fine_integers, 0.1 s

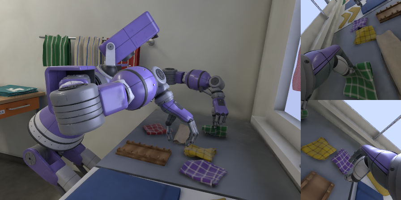R 471 -170 894, 0 0 -100, 100 -5 0, 45, tips 15 17 124, 21 76 125, 4 77 125, -12 77 122. L 624 176 845, -3 9 -100, -29 95 10, 0, tips 14 -38 125, 17 -52 126, 6 -45 63, -10 -43 56. Base. Camera 503 -798 1157, -22 95 -21, 97 23 6
47098,-17024,89368,22691,21668,-39,4457,1504,1702,12408,2119,7648,12537,409,7671,12516,-1242,7706,12178,62379,17594,84550,4632,-30874,-1481,0,1387,-3770,12498,1657,-5150,12565,617,-4476,6269,-1043,-4297,5563,0,0,0

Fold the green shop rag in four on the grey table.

47079,-17001,89379,22691,21670,-34,4453,1512,1694,12409,2116,7654,12535,413,7677,12512,-1239,7711,12174,62152,15714,83502,4620,-30839,-1887,0,1808,-6815,11086,2256,-2224,11079,619,-4452,6277,-1027,-4271,5569,-1,0,0
